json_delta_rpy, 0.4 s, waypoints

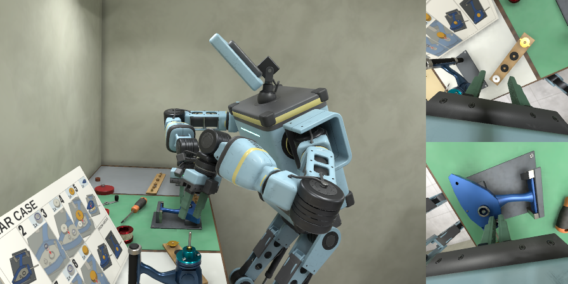R 381 -57 69, 0 1 -100, 95 -30 0, 7. L 444 279 167, 29 2 -96, -81 -53 -25, 50. Base. Camera 660 1098 540, -30 -93 -19, -95 30 7

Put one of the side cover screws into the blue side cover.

{"right": {"grip": 0.21}, "left": {"position": {"x": 0.0, "y": -0.1, "z": 0.3}}}
